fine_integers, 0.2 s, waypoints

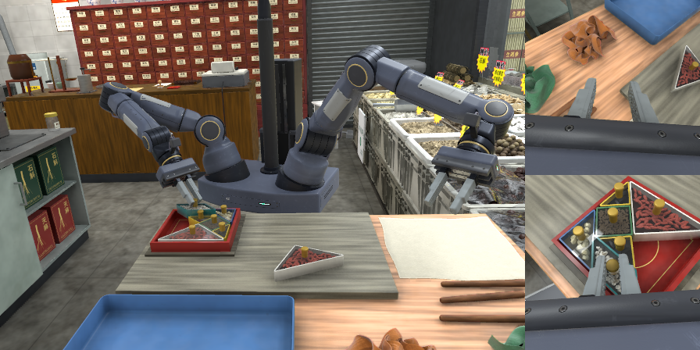R 414 -46 96, 29 69 -67, 92 -39 0, 15. L 485 589 199, 73 -35 -59, -44 -90 0, 40. Camera 1281 583 538, -85 -40 -34, -41 91 -5
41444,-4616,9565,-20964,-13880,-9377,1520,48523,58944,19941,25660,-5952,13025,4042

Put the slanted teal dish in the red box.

41473,-4684,9004,-20967,-13873,-9378,0,48509,58940,19954,25657,-5953,13023,4042
